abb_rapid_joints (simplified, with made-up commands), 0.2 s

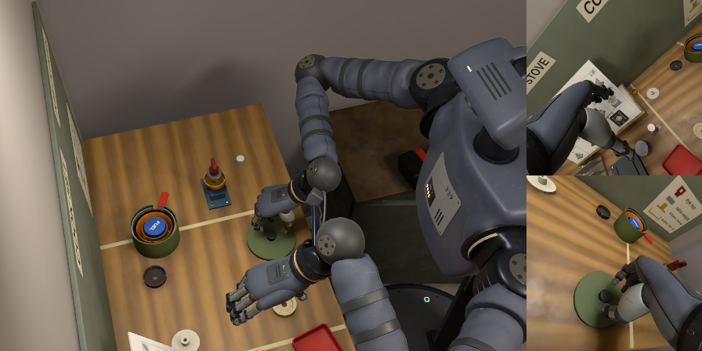R joints 57 42 -82 132 25 -98 92, 427 -126 50, 0 0 -100, 99 -16 0, 24, tips 15 19 124, 15 74 126, 6 43 74, -10 40 66, -22 39 60. L joints 100 52 -69 122 76 -98 66, 480 185 329, 0 0 -100, -100 0 0, 96, tips 15 12 123, 21 -106 124, 4 -106 125, -13 -107 122, -28 -104 102. Torso joints 703. Base. Camera 561 717 1425, -8 -58 -81, -99 12 1
T_ROB_R: MoveAbsJ [56.9,42.1,-81.6,132.3,25.2,-98.4,91.7], v10, fine, tool0;
T_ROB_R: g_MoveTo 24.1;
T_ROB_R: Set_thumb [15.4,19.4,124.3];
T_ROB_R: Set_index [15.5,73.8,125.5];
T_ROB_R: Set_middle [6.3,43.2,74.3];
T_ROB_R: Set_ring [-9.9,40.1,66.0];
T_ROB_R: Set_little [-21.6,39.2,59.7];
T_ROB_L: MoveAbsJ [99.9,51.8,-68.9,121.9,75.6,-97.9,66.0], v10, fine, tool0;
T_ROB_L: g_MoveTo 96.0;
T_ROB_L: Set_thumb [15.1,12.0,123.1];
T_ROB_L: Set_index [21.1,-105.7,124.2];
T_ROB_L: Set_middle [4.0,-106.2,125.3];
T_ROB_L: Set_ring [-12.5,-106.9,121.5];
T_ROB_L: Set_little [-28.1,-104.4,102.2];
Set_torso [702.8];
Set_base [0.0,0.0,0.0];

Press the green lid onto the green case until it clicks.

T_ROB_R: MoveAbsJ [57.0,42.2,-81.6,132.4,25.2,-98.2,91.5], v10, fine, tool0;
T_ROB_R: Set_thumb [15.5,19.3,124.3];
T_ROB_R: Set_index [15.4,73.9,125.5];
T_ROB_R: Set_middle [6.2,43.2,74.6];
T_ROB_R: Set_ring [-10.2,40.1,66.2];
T_ROB_R: Set_little [-21.5,39.3,59.7];
